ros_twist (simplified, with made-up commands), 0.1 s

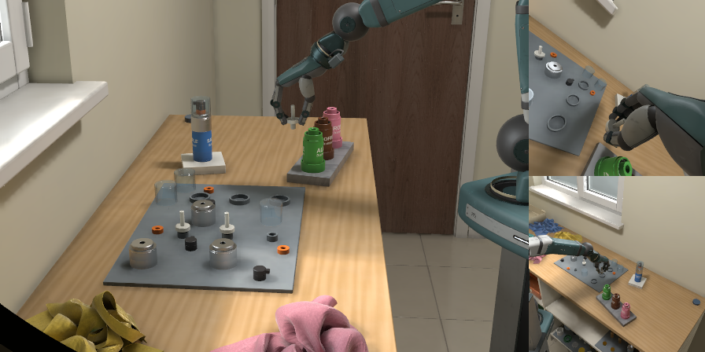R 401 -328 969, 1 0 -100, 69 -72 0, 21, tips 15 30 124, 24 65 125, 6 66 125. Base. Camera 1145 991 1411, -42 -83 -35, -89 46 -1

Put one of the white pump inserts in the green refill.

twist: {linear: {x: -0.170, y: -0.104, z: 0.005}, angular: {x: 0.03, y: 0.02, z: -0.39}}
gripper: {position: 0.006}
thumb: {thumb_x: 0.000, thumb_y: 0.000, thumb_z: 0.000}
index: {index_x: 0.000, index_y: 0.000, index_z: 0.000}
middle: {middle_x: 0.000, middle_y: 0.000, middle_z: 0.000}
cmd_vel: {linear: {x: 0.000, y: 0.000}, angular: {z: 0.00}}
